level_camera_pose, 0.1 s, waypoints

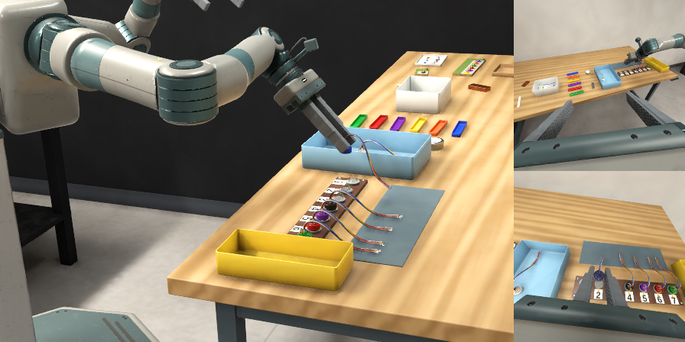R 151 578 1662, 62 73 -30, -44 1 -90, 24. L -109 371 2210, 64 54 -56, -60 -11 -79, 128. Camera 1492, -2 35 93, 100 5 0
R538644665562573470456501410024 L473593802564554444440489421128

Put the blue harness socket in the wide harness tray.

R542633682562572470456500410000
